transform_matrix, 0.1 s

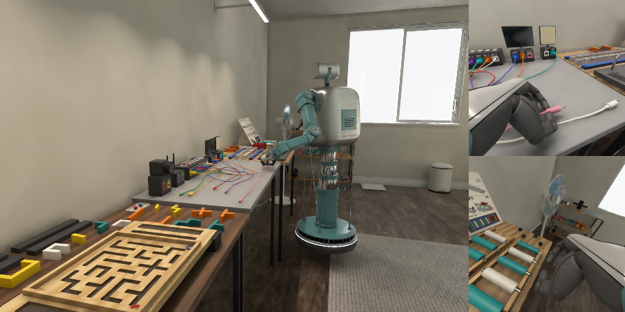R 541 -235 188, 33 27 -90, 64 -77 0, 9, tips 18 30 106, 18 64 108, 6 43 74. L 38 577 13, 40 -48 -78, -77 -64 0, 0, tips 19 -35 107, 19 -55 109, 7 -44 67. Base. Camera -1476 1895 436, 81 -56 -18, -57 -82 0
right matrix: 0.692 0.644 0.327 0.541 0.584 -0.765 0.272 -0.235 0.426 0.003 -0.905 0.188; gripper: 0.009; thumb: 0.018 0.030 0.106; index: 0.018 0.064 0.108; middle: 0.006 0.043 0.074
left matrix: 0.500 -0.767 0.403 0.038 -0.594 -0.642 -0.485 0.577 0.631 0.003 -0.776 0.013; gripper: 0.000; thumb: 0.019 -0.035 0.107; index: 0.019 -0.055 0.109; middle: 0.007 -0.044 0.067
base: 0.000 0.000 0.000

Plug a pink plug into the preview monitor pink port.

left matrix: 0.498 -0.767 0.404 0.038 -0.593 -0.642 -0.486 0.577 0.632 0.002 -0.775 0.027; thumb: 0.019 -0.045 0.101; index: 0.021 -0.044 0.102; middle: 0.007 -0.044 0.064
